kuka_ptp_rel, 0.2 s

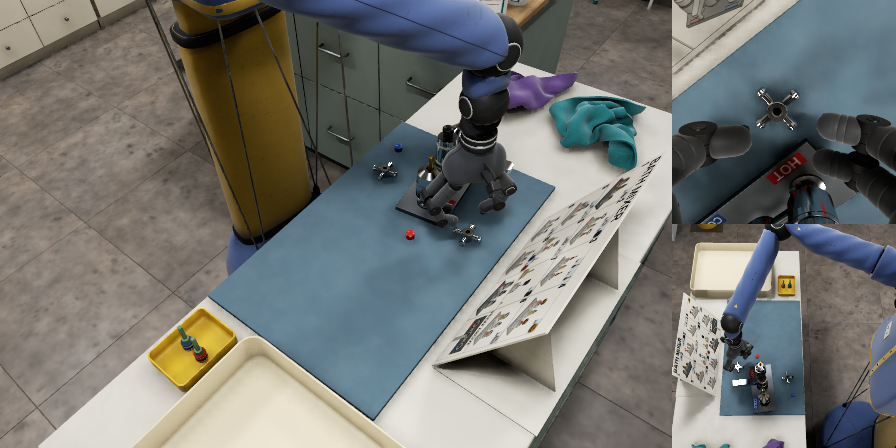R joints 96 19 -123 96 -58 3 -76, 753 -50 81, -1 0 -100, -47 -88 0, 47, tips 0 -36 159, 15 34 160, -15 34 159. Torso joints 886. Camera 1189 -670 885, -54 39 -74, 64 76 -7

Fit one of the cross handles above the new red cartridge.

PTP_REL {A1 -0.20, A2 -0.09, A3 -0.14, A4 -0.44, A5 0.08, A6 0.20, A7 -0.66}
GRIP(46.7)
